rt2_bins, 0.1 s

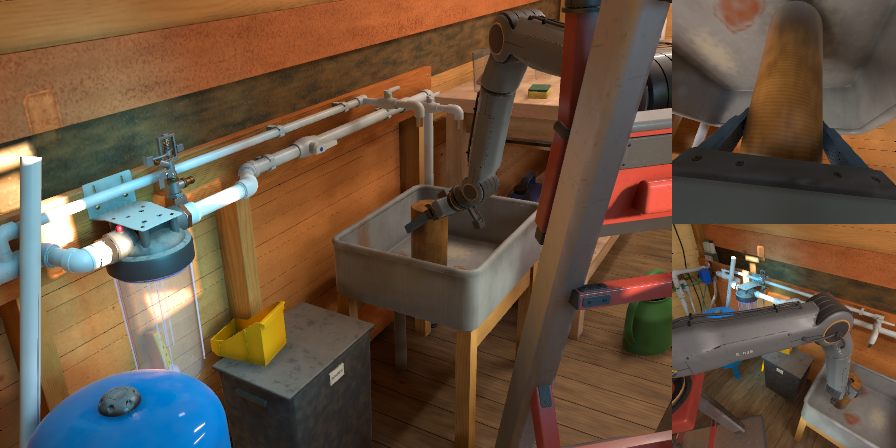R 805 146 629, 71 34 -62, -43 90 1, 107. Camera -871 644 1372, 91 -13 -39, -16 -98 -6

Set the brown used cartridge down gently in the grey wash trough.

0 128 128 126 128 128 128 58
